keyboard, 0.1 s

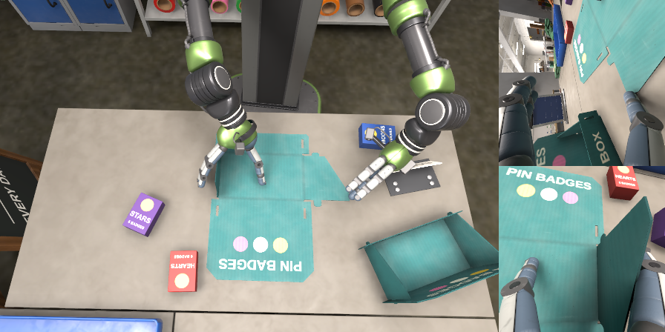R -35 764 275, -12 74 -66, -97 -22 -7, 126, tips 0 -75 145, 12 73 147, -12 74 147. L 240 715 227, -71 36 -60, 27 93 23, 126, tips 0 73 146, 12 -74 147, -12 -74 147. Base. Camera 1596, 1 93 38, 100 -1 0

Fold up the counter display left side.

L> a2 r11
